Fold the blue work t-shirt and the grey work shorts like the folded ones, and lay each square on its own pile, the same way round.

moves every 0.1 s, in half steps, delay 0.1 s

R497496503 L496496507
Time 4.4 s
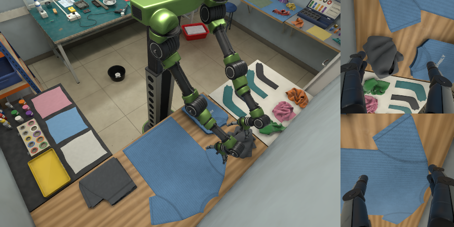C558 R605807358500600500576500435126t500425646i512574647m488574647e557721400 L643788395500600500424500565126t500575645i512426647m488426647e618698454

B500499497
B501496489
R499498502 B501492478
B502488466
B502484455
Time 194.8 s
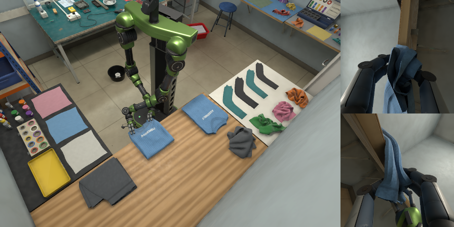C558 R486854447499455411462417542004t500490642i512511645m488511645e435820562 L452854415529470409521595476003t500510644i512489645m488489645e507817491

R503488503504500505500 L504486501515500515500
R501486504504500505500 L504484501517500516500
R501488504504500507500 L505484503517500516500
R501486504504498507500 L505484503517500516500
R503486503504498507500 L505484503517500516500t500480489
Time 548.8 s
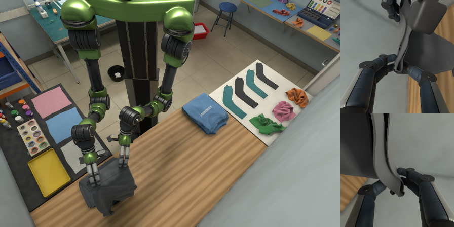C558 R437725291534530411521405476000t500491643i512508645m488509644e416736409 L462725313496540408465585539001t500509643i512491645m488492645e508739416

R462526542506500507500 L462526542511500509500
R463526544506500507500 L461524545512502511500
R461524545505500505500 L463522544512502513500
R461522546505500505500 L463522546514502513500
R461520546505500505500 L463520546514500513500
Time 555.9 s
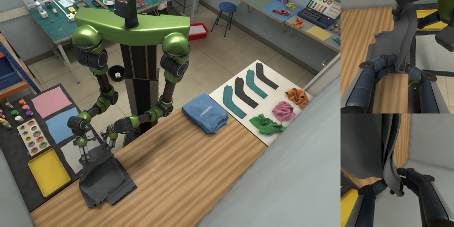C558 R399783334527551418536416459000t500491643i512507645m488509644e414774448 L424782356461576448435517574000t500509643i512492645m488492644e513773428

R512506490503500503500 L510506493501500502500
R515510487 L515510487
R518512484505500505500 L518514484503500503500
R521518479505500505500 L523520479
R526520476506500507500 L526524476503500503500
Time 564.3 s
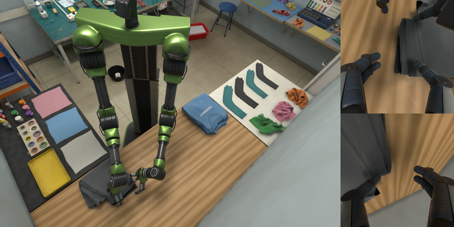C558 R442825287501586448568462437072t500455645i512544647m488544646e430752386 L467828308452576457434500575072t500545646i512456647m488456646e518766402

R495466504491502492500t500497500i500504500m500504500 L501466504t500504500i500496500m500496500
R495460505491502492500t500496500i500504500m500504500 L500458506t500504500i500496500m500496500
R493454504491502490500m500504500 L498454509t500504500i500496500m500496500
R491448505488502489500t500495500i500505500m500505500 L497448511t500505500i500495500m500495500
R487444506486502487500 L496442514498500499500i500496500m500496500
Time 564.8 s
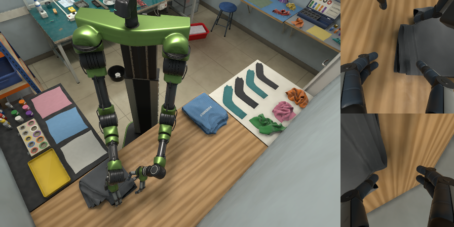C558 R441817287505582444564454439083t500449645i512549647m488550646e427757391 L467820309452577457434500575083t500551646i512450647m488450647e518767404

R482438509485502485500t500494500i500506500m500506500 L493432519t500505500i500494500m500494500
R477432513485502484500t500496500i500504500m500504500 L491426526497500497500t500504500
R470428517484502482500t500494500i500506500m500506500 L486422531t500506500i500494500m500494500
R465428523484502482500t500496500i500504500m500504500 L481420537497500497500
R458428527484502482500t500494500i500506500m500506500 L477422542t500506500i500494500m500494500
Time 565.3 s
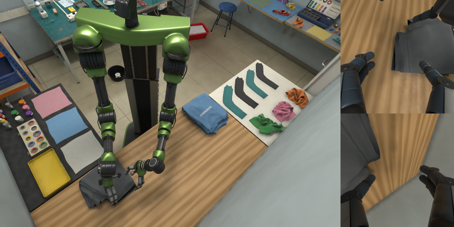C558 R437803289513575435557441444098t500442646i512557647m488557647e422762399 L466805313453577456434502575099t500559646i512442647m488442647e518769409

R454430530484502482500t500496500m500504500 L473422549497500497500
R450434535485502484500t500494500i500506500m500506500 L469424552498500499500t500506500i500494500m500494500
R446438538485502484500 L466426557495500497500
R443440541485502484500t500494500i500506500m500506500 L463430560t500505500i500495500m500495500
R441444542485502484500 L462434563498500499500t500504500i500495500m500496500
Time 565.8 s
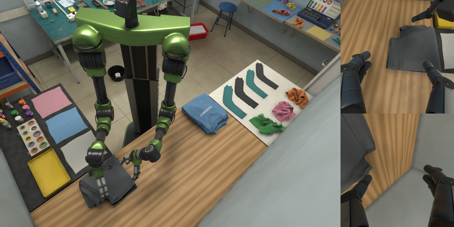C558 R427789296521565427548428450114t500434646i512565647m488565647e416767408 L460789324455576454433506574114t500567646i512435647m488435647e517771416

R439446542485502485500t500495500i500505500m500505500 L462436563498500499500t500505500i500495500m500495500
R441452542488502487500t500496500i500504500m500504500 L462440563t500504500i500496500m500496500
R445458539488502489500t500496500i500503500m500503500 L465446560498500499500t500503500i500497500m500497500
R450464537490502488500t500497500i500503500m500503500 L467454553t500503500i500498500m500497500
R459472530491502490500 L473464545
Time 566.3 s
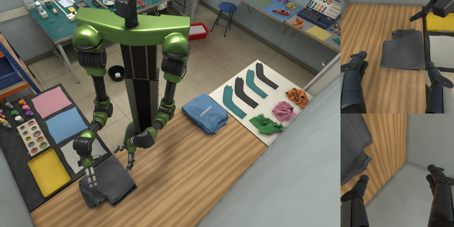C558 R414778304526555420540419457126t500426645i512572647m488572646e411770418 L452776337456576452433508574126t500573646i512427647m488428647e516772421

R468478526 L477472538i500499500
R478484517495500495500 L485480527499502498500
R485488513 L490486517
L496492509
hold
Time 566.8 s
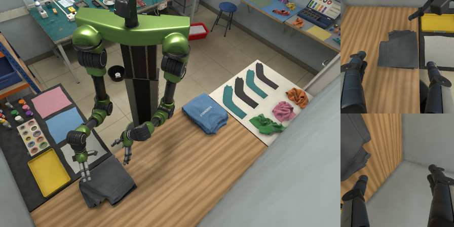C558 R408774308528550418536415460126t500425645i512574647m488574646e410771423 L448772343457577452434509574126t500575646i512426647m488426647e515772423

hold
hold
hold
hold
hold
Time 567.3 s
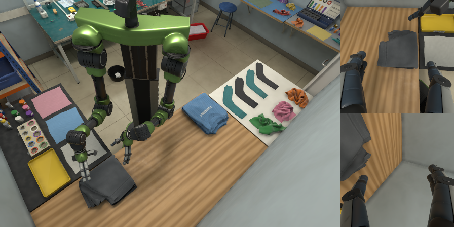C558 R408774308528550418536415460126t500425645i512574647m488574646e410772423 L448771343457577452434509574126t500575646i512426647m488426647e515772423

hold
hold
hold
hold
hold
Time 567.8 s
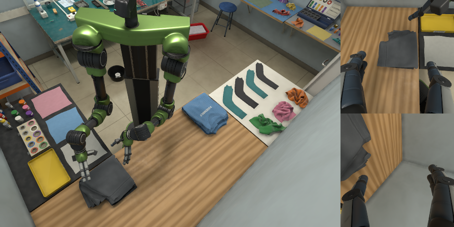C558 R408774308528550418536415460126t500425645i512574647m488574646e410772423 L448771343457577452434509574126t500575646i512426647m488426647e515772423

done
